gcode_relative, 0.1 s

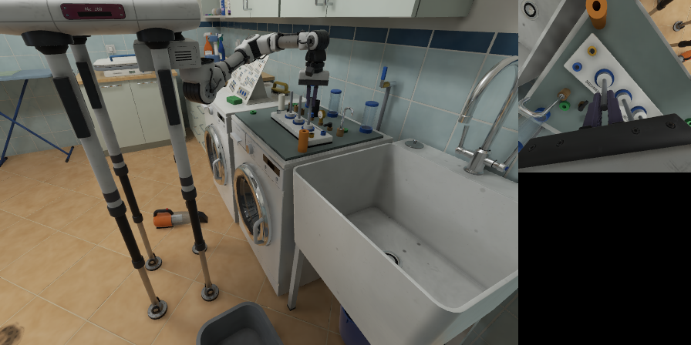R 646 -174 1008, -1 0 -100, -86 52 1, 11. Base. Camera 78 -1023 1307, 31 78 -53, 93 -38 -1

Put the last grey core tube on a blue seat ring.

G91 G1 X0.0 Y-0.1 Z-2.6 A0.0 B0.0 C0.0 S0.0
